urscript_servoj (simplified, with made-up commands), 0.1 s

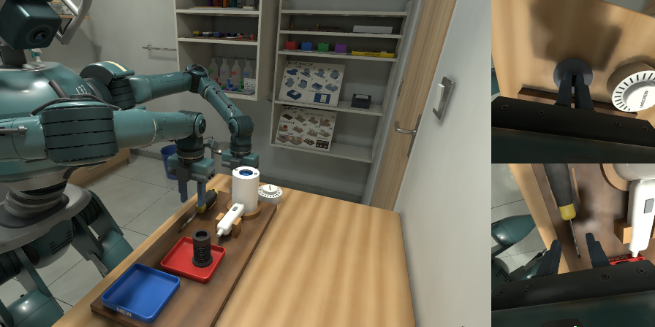R joints 100 -15 -103 84 -78 76 6, 326 161 85, -1 -1 -100, 100 0 -1, 41. L joints 104 78 -123 114 85 -71 -54, 373 374 25, 0 -2 -100, 100 1 0, 7. Torso joints 365. Base. Camera 691 -402 508, -32 84 -43, 93 37 3
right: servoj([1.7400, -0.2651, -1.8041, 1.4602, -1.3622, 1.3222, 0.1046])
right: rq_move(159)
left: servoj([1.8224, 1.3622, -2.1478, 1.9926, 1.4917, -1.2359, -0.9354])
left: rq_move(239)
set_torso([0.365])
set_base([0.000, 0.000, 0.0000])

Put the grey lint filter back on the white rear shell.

right: servoj([1.7409, -0.2507, -1.8070, 1.4784, -1.3630, 1.3208, 0.1070])
left: servoj([1.8214, 1.3620, -2.1488, 1.9918, 1.4908, -1.2340, -0.9360])
left: rq_move(254)
